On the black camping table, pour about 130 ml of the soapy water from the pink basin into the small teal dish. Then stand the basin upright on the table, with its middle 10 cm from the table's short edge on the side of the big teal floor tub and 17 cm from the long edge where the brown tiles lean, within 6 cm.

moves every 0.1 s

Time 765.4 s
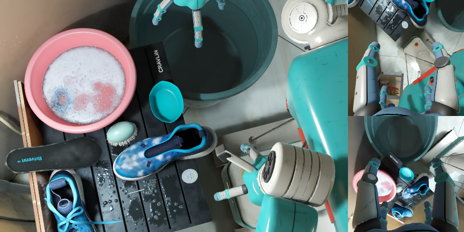C575 R507668352500600500523500403126t500427623i572500623m500572623r428500623e561600399 L536663261499600500477500597126t500573623i573500623m500427623r427500623e522622191

R501499500t500501500i499500500m500499500r501500500 L501499500
R497500502500499501500t500509500i491500500m500491500r509500500
R492502504500496503500t500512500i488500500m500488500r512500500
R486505506500493506500t500511500i489500500m500489500r511500500
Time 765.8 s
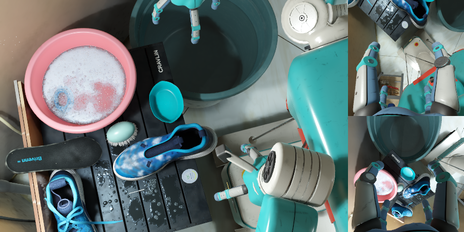C575 R504669353496600500527501404113t500437624i563500624m500563624r437500624e561600399 L536663261499600500477500597126t500573623i573500623m500427623r427500623e522622190

R481508507500491509500t500508499i492500499m500492499r508500499
R479511509500490510500t500507502i486500502m500486502r514500502
R478514510500488512500t500497500i498500500m500498500r502500500
R479517509500487513500t500498500
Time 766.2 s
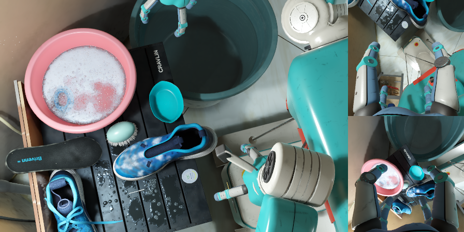C575 R495674356483599499540506408097t500443624i553500624m500553624r447500624e561602401 L536663261499600500477500597126t500573623i573500623m500427623r427500623e522622190

R482519509500487513500t500500499i504500499m500504499r496500499
R484521508500487512500t500506500i491500500m500491500r509500500
R486522507501488512500t500520500i470500497m500470497r530500497
R488524506501488513500t500501499i501500499m500501499r499500499
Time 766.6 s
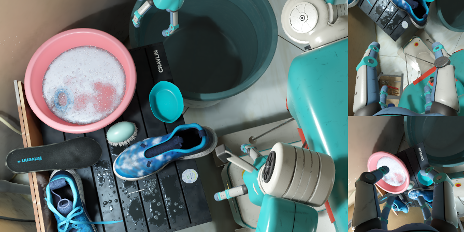C575 R487685360464593494557517419076t500452624i541500624m500541624r459500624e560603401 L536663261499600500477500597126t500573623i573500623m500427623r427500623e522622190

R490524505500487513500t500496499
R491524505500487513500i518500500m500518500r482500500
R492525504500487512500
R494526503500487512500
